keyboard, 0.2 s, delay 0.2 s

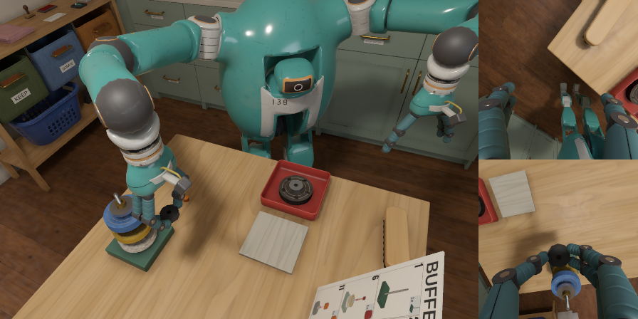R -166 472 348, 1 100 0, -55 1 -84, 26, tips 0 -22 145, 12 20 146, -12 22 146. L 380 540 569, 0 100 0, -98 0 -22, 126, tips 0 75 145, 12 -74 147, -12 -74 147. Base. Camera 690, -6 71 71, 100 8 0

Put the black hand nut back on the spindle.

R> a27 r3 w13 q8 x15
